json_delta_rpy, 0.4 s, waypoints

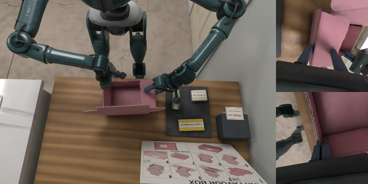R 391 5 52, 1 1 -100, 100 9 1, 2. L 437 218 91, 7 -60 -80, 6 -79 60, 53. Base. Camera 724 186 920, -32 -4 -95, -5 100 -3

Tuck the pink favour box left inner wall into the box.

{"right": {"position": {"x": -0.9, "y": 0.7, "z": -1.8}, "rotation": {"roll": 0.1, "pitch": 0.5, "yaw": 0.2}, "grip": 0.00}, "left": {"position": {"x": 1.3, "y": -22.9, "z": -6.9}, "rotation": {"roll": 14.7, "pitch": 1.6, "yaw": 0.2}, "grip": 0.43}, "base": {"forward": 0.1, "left": 0.0, "turn_left": 0.0}}
